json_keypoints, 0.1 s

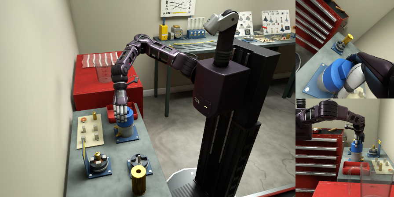R 436 -166 128, 0 -1 -100, 36 93 -1, 81, tips 13 -16 100, 18 95 101, 4 96 102, -11 96 99, -24 93 82. Base. Camera 689 590 703, -38 -76 -53, -89 45 0
{"arm": {"points": [435.7, -164.7, 248.4, 417.5, -212.6, 128.9, 453.8, -118.8, 128.1], "thumb": [12.7, -16.0, 100.1], "index": [17.9, 95.4, 100.9], "middle": [3.7, 95.6, 102.1], "ring": [-10.9, 96.2, 99.3], "little": [-23.9, 93.4, 81.9]}, "base": [0.0, 0.0, 0.000]}

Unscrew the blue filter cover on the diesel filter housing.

{"arm": {"points": [435.4, -164.0, 248.5, 401.1, -201.3, 128.6, 469.4, -127.5, 128.3], "thumb": [12.2, -16.3, 99.9], "index": [17.9, 95.3, 100.9], "middle": [3.8, 96.4, 101.7], "ring": [-10.9, 96.4, 99.3], "little": [-23.9, 93.3, 82.1]}}
